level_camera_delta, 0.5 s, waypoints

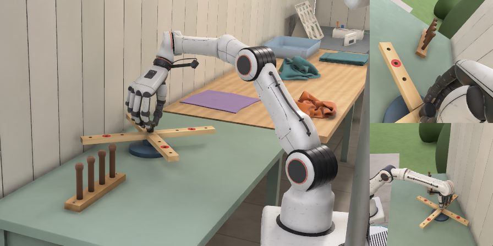R -95 642 2035, 0 100 -1, -60 -1 -80, 25, tips 21 41 176, 31 88 179, 5 87 178, -18 82 172, -39 84 155. Camera 1548, 1 30 95, 100 -4 0

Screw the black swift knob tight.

R499500499500591500485t502524493i498484495m501493497r500500500l500500500
